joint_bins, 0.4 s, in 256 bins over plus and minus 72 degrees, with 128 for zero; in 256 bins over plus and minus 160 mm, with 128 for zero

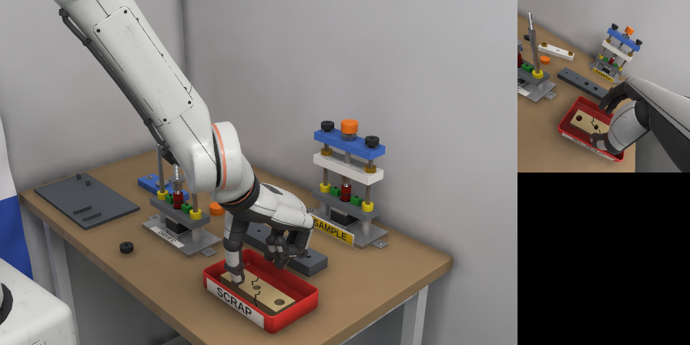R joints 34 13 137 85 26 -118, 497 -154 67, 1 14 -99, 99 -10 0, 60, tips 22 25 177, 34 106 178, 9 106 177, -14 57 94, -31 55 85. Torso joints 531. Base. Camera -166 -754 651, 67 61 -42, 66 -75 -1

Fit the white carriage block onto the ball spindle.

110 128 122 124 117 146 110 127 130 127 128 128 128 128 128 128 128 128 128 128 128 128 128 128 128 128
